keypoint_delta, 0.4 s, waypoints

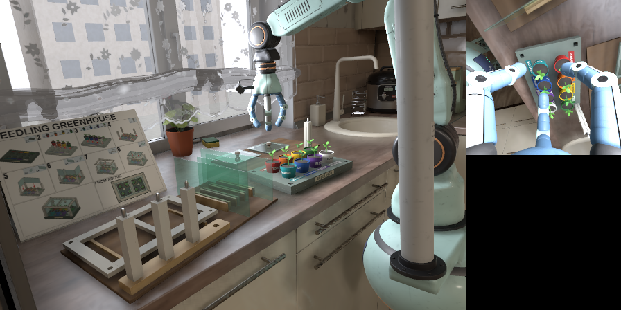R 95 187 943, 1 100 2, 8 -2 100, 55, tips 0 -35 147, 31 18 147, -31 18 147. Base. Camera 397, -2 28 96, 100 7 0

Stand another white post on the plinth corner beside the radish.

R415504380529498496472500499t500500500i500500500m500500500
